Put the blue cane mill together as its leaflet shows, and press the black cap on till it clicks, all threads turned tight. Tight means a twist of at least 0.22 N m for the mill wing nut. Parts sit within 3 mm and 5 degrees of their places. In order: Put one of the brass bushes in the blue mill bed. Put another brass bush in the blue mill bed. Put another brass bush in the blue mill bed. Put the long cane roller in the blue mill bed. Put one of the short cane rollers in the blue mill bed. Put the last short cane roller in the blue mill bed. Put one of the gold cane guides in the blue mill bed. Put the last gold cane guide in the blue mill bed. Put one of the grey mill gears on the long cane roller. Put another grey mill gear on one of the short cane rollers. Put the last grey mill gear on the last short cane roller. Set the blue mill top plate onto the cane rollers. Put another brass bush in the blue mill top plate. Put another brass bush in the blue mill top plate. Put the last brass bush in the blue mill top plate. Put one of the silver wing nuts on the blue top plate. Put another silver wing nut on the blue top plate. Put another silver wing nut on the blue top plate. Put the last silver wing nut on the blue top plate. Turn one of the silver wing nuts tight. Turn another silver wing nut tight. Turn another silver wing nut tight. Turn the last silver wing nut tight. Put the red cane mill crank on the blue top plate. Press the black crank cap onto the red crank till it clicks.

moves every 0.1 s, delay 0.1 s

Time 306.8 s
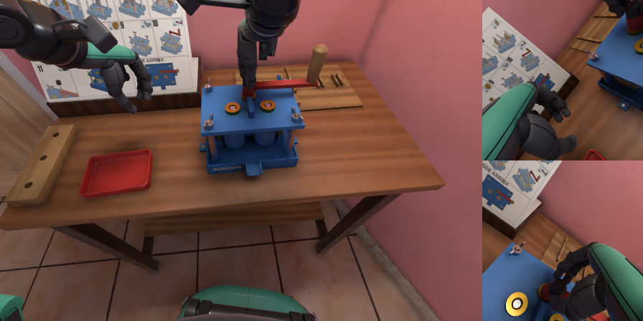C555 R504562347499600504491496599022t514527624i525564626m505565625r490543556l478542551e582501281 L447566334500600500472500404026t515474625i523432626m507433625r490460566l479461560e376528256 E506546

Rm501502500r500499504l501498506
R500497500t500498500i500502500m501502500r500500503
R500488499t500492500i500508500m501508500r500500502l500500503
R501476499t500487500i500513500m500513500r500500502l500500502
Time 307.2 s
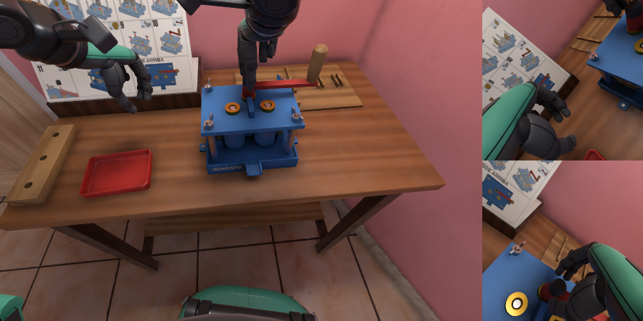C555 R504562347499600503491497599035t515522624i524571626m506572625r490540562l479540557e582501281 L447566334500600500472500404026t515474625i523432626m507433625r490460566l479461560e376528256 E506546

R504467498m500510500r500500502
R511464494t500494500r500500502e509486488
R524469486r500500502e521488482
R536478479499500500500e533493476
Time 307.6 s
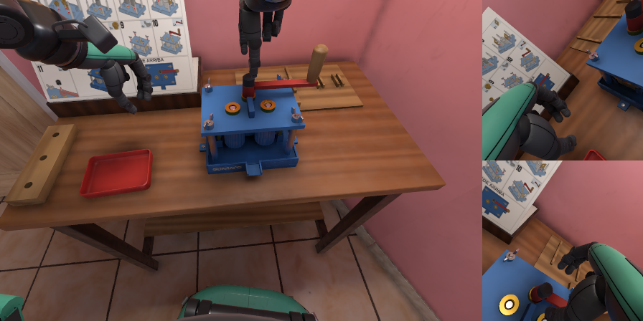C555 R506550346499600504491496599059t515510624i524584626m506584625r490540564l478540559e584497278 L447566334500600500472500404026t515474625i523432626m507433625r490460566l479461560e376528256 E506546

R544487475499501500500e540499472
R547494473e541505470
R547500473e540509468
R546502474498500499500e538513467
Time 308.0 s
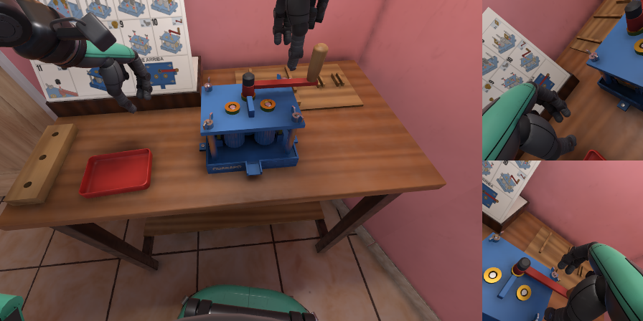C555 R522544336499600503492497600060t515509624i524584626m506584625r490540566l478540559e599496267 L447566334500600500472500404026t515474625i523432626m507433625r490460566l479461560e376528256 E506546

R546504474e536515464
R546506473498501499500e534519462
R547507473e531521459
R546508474
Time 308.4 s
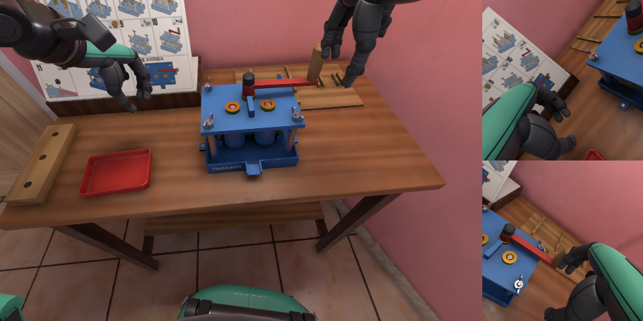C555 R541545325500600502492498600060t515509624i524584626m506584625r490540566l478540559e614502252 L447566334500600500472500404026t515474625i523432626m507433625r490460566l479461560e376528256 E506546

R542507476
R538508478498501499500
R531506482
R522504487
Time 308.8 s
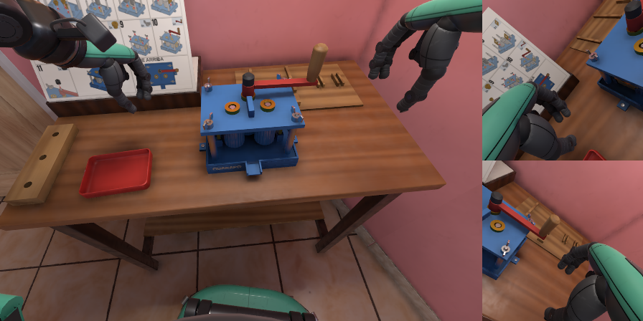C555 R558548315500600501493499600060t515509624i524584626m506584625r490540566l478540559e624513235 L447566334500600500472500404026t515474625i523432626m507433625r490460566l479461560e375528256 E506546

R511502493
R504500498
hold
hold
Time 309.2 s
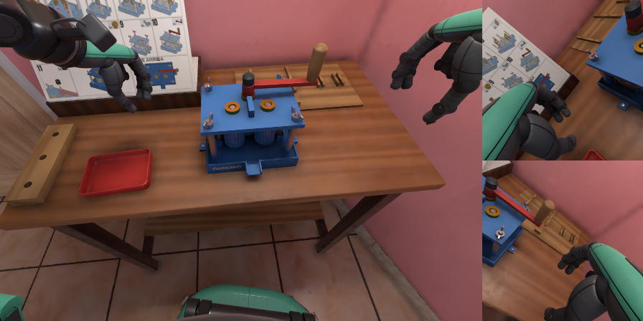C555 R564549312500600500493500600060t515509624i524584626m506584625r490540566l478540559e626517229 L447566334500600500472500404026t515474625i523432626m507433625r490460566l479461560e375528256 E506546

hold
hold
hold
hold
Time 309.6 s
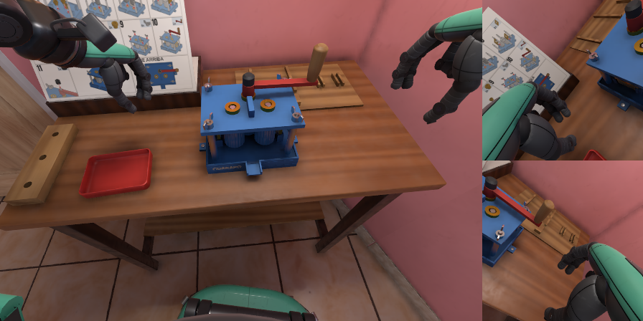C555 R564549312500600500493500600060t515509624i524584626m506584625r490540566l478540559e626517229 L447566334500600500472500404026t515474625i523432626m507433625r490460566l479461560e376528256 E506546

hold
hold
hold
hold
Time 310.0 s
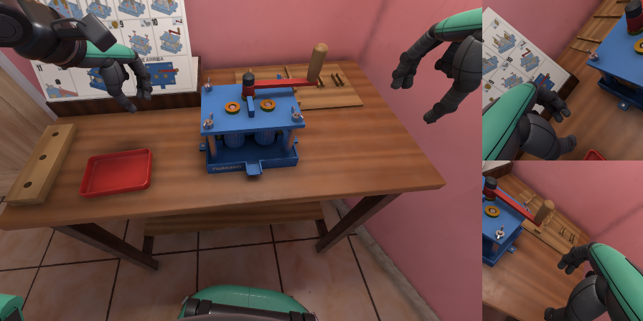C555 R564549312500600500494500600060t515509624i524584626m506584625r490540566l478540559e626517229 L447566334500600500472500404026t515474625i523432626m507433625r490460566l479461560e376528256 E506546

done
